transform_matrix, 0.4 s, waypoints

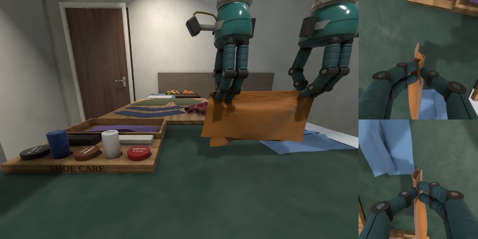R 497 -280 970, 8 0 -100, -99 -8 -8, 0, tips 0 -8 145, 12 7 146, -12 7 146. L 484 -94 965, 7 1 -100, 99 9 7, 1, tips 0 11 146, 12 -7 146, -12 -7 146. Base. Head 0 15. Camera 193 0 985, 97 0 -26, 0 -100 0
right matrix: 0.081 -0.993 0.080 0.497 -0.997 -0.082 -0.001 -0.280 0.008 -0.080 -0.997 0.970; gripper: 0.000; thumb: 0.000 -0.008 0.145; index: 0.012 0.007 0.146; middle: -0.012 0.007 0.146
left matrix: -0.088 0.994 0.067 0.484 0.996 0.088 0.009 -0.094 0.003 0.067 -0.998 0.965; gripper: 0.001; thumb: 0.000 0.011 0.146; index: 0.012 -0.007 0.146; middle: -0.012 -0.007 0.146
base: 0.000 0.000 0.000
head: 0.000 0.262

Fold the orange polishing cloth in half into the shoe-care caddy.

right matrix: 0.081 -0.994 0.078 0.496 -0.997 -0.082 -0.001 -0.281 0.007 -0.077 -0.997 0.970; index: 0.012 0.006 0.146; middle: -0.012 0.006 0.146
left matrix: -0.088 0.994 0.067 0.484 0.996 0.088 0.010 -0.094 0.004 0.067 -0.998 0.965; gripper: 0.000; thumb: 0.000 0.009 0.146; index: 0.012 -0.006 0.145; middle: -0.012 -0.006 0.146
base: 0.022 0.050 0.017
